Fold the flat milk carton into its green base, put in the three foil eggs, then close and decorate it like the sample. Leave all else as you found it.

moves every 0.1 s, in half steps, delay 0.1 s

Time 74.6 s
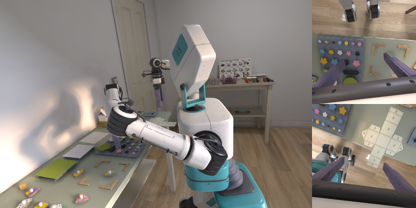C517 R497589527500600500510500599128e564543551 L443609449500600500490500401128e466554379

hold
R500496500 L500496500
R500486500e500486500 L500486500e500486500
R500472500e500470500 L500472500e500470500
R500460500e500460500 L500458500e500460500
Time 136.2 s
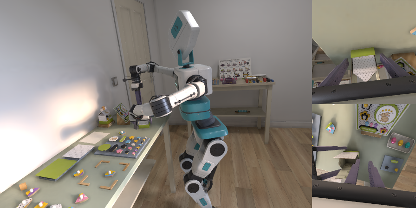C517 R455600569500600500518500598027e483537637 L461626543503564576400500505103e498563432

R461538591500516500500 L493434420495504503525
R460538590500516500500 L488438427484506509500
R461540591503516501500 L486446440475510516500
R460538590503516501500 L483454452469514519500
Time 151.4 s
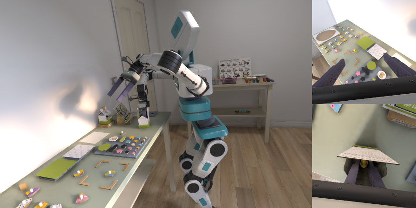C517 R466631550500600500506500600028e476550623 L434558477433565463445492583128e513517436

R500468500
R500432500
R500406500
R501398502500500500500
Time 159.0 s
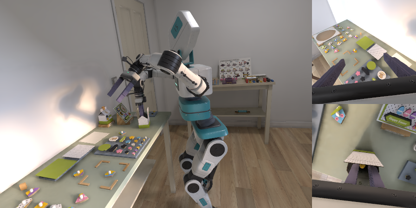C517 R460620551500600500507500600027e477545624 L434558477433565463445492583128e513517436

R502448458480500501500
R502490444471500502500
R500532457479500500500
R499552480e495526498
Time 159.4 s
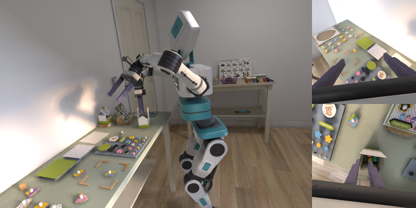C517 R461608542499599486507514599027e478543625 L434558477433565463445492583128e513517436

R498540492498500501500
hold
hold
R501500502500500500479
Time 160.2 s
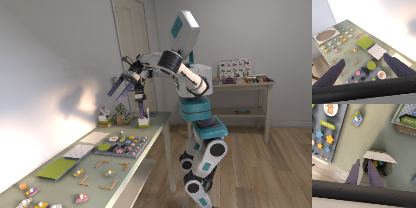C517 R461616540499598483507517598015e477547625 L434558477433565463445492583128e513517436

hold
R500500500500500500507
hold
hold
hold
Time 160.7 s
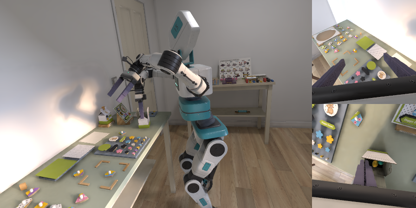C517 R461616540499598483507517598002e477547625 L434558477433565463445492583128e513517436

R500496500502500499500
R501474502511500499500
R501454502518500499500
R501466497522500499500
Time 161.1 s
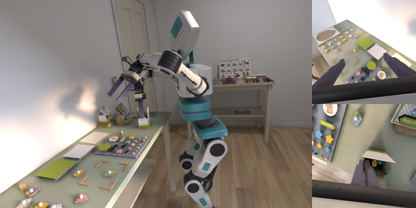C517 R461614540499599486507514599008e477545623 L434558478433565463445492583128e513517436

R499490494521500498491
R498502496512500498500
R498504501504500500500
R501508511
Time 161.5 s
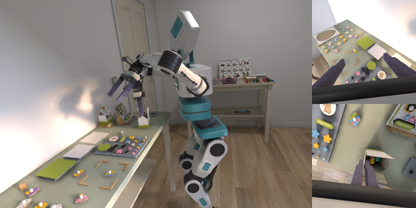C517 R461609539500600499507501600003e476541613 L434558477433565463445492583128e513517436

R502510517
R501510520
R500510521
R502512521
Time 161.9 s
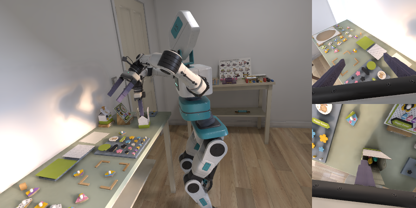C517 R461611542500600500507500600000e476541616 L434558477433565463445492583128e513517436

R501516520
R500518513
R499520507
R501520502
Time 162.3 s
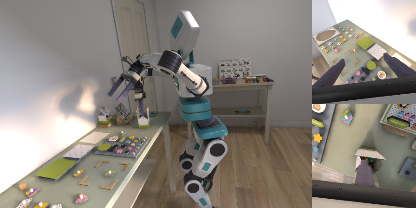C517 R461614546500600500507500600000e477543620 L434558478433565463445492583128e513517436

R500518500
R499510498
R500500500500500500528
R501476511
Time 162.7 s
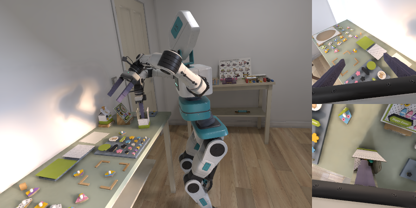C517 R461617547500600500507500600000e476544620 L434558477433565463445492583128e513517436

R502456521
R503452535509500500500
R503464544518500499500
R502488542524500498500
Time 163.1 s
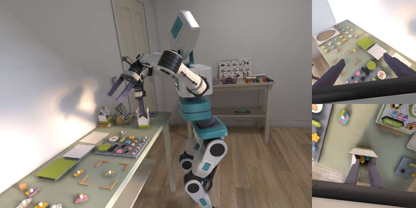C517 R462610551500600502507498600028e478541623 L434558478433565463445492583128e513517436

R502512538523500497500e499490482
R502534524515500499500e497502486
R501546511
R502534504
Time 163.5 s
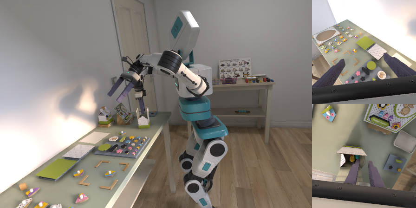C517 R462611559501599517507483598028e478538620 L434558477433565463445492583128e513517436

hold
hold
R500500500500500500478
hold
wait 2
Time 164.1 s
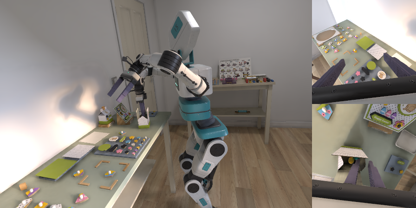C517 R462616559501598517507483598028e477540620 L434558477433565463445492583128e513517436

hold
hold
R500500500500500500507
hold
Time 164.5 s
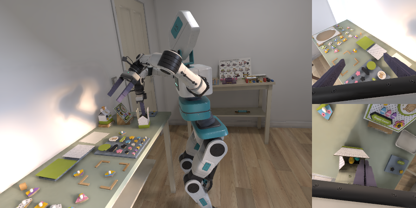C517 R462616559501598517507483598002e477540620 L434558477433565463445492583128e513517436

hold
hold
R500496500497500499500
R499474498491500500500
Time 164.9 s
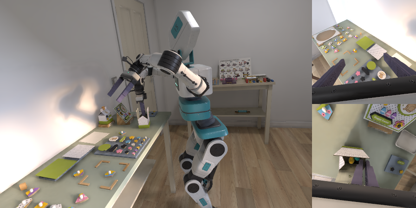C517 R462616559501598517507483598008e477540620 L434558477433565463445492583128e513517436

R499454498482500501500
R501466502478500501500
R501490506479500502492
R500502504487500500500
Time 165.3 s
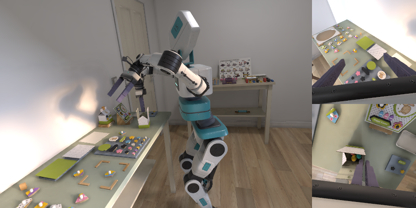C517 R462609559500600504507496600008e479539628 L434558477433565463445492583128e513517436

R499504498
R499508489
R500510484
R499510480
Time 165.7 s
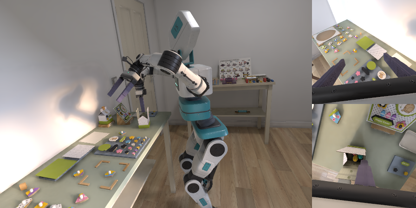C517 R462610558500600500507500600000e480541632 L434558477433565463445492583128e513517436

R498510479
R498512479
R499516482
R498518488
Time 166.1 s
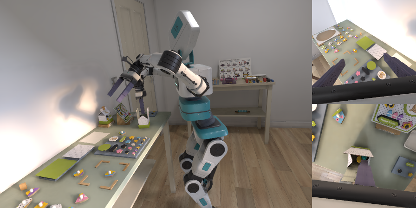C517 R462612554500600500507500600000e478542627 L434558477433565463445492583128e513517436

R498518492
R501520497
R501518502
R501512502
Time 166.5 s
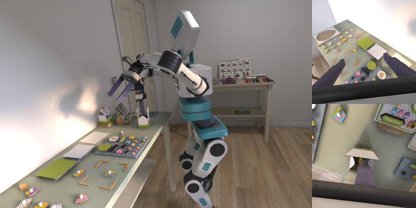C517 R462617552501600500507500600000e478544625 L434558477433565463445492583128e513517436

R500504500
hold
hold
hold
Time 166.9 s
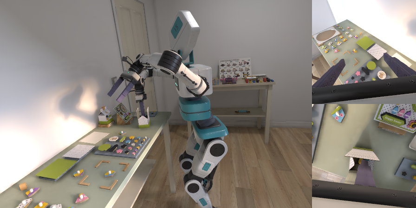C517 R462617553500600500507500600000e477544626 L434558477433565463445492583128e513517436

R500476500
R500450500
R500430500
R500420500e511458499
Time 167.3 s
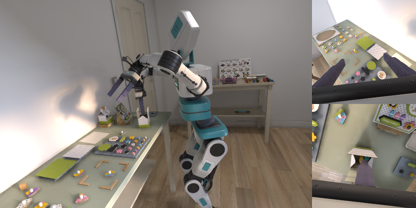C517 R462610553500600500507500600000e478542626 L434558477433565463445492583128e513517436

R498414501e513454500
R500416500e513458495
R500430500500500500500
R500444500
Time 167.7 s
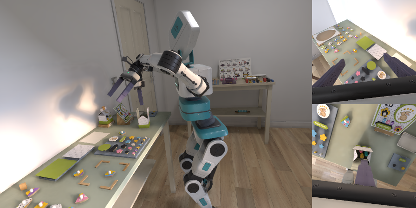C517 R462592553500600500507500600000e481533625 L434558477433565463445492583128e513517436

R500468500
hold
hold
hold
hold
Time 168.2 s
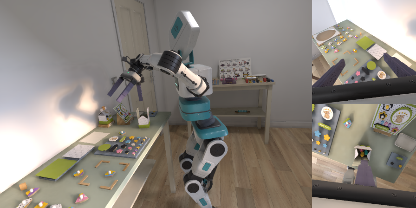C517 R462587553500600500507500600000e482530624 L434558477433565463445492583128e513517436

hold
B495500507
B487500519
B478499533
L505498497 B470499546
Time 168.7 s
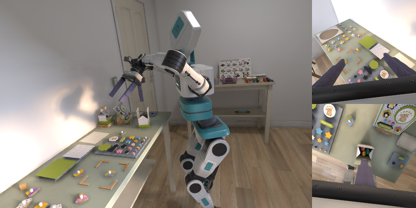C517 R465587549501600500503500600000e482530622 L440558473435565460442492581128e518517434

R502498499 L504498498 B464498556
R501498497 B458498564
L504498498 B454497570
B452497574
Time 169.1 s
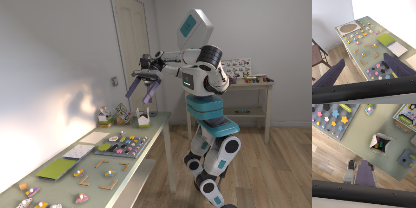C517 R483587532501600500485500599000e486530609 L472558453443565449429492570128e552517429

R502500499500498500500 B452496575
B453497572
B456497567
R499500503 B461498560
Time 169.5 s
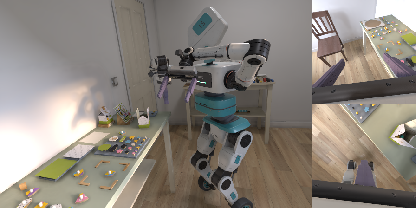C517 R509587517501600500463500593000e495530592 L516558437455565438415492553128e600517432

B468498551
L496502500 B475499539
B483499526
L496502500 B492500513
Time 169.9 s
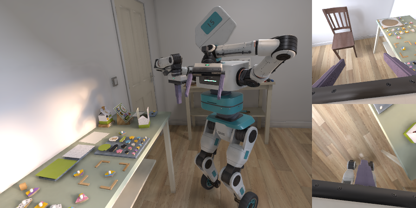C517 R528587511500600500450500587000e504530582 L546558433464565432409491540128e633517440

R496502502500502500500 L494502501 B502500505
B512500506
L497502499 B521500513
B530501521
